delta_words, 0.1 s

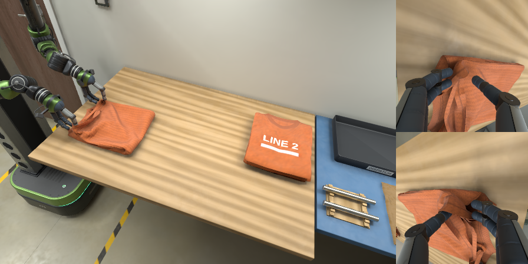R -512 777 758, 41 90 -12, -84 43 33, 34, tips 0 -26 146, 12 25 147, -12 25 147. L -449 785 958, 41 90 -11, 89 -43 -16, 36, tips 0 27 146, 12 -25 147, -12 -26 147. Base. Camera 843, 4 72 69, 100 -6 0

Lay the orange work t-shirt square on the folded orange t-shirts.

R left 4 up 14 away 2 tipaway 1 tipleft 2 open 5t500497500i500503500m500503500 L left 4 up 14 away 2 tipaway 1 tipleft 2 open 4t500502500i500499500m500498500 B500500500
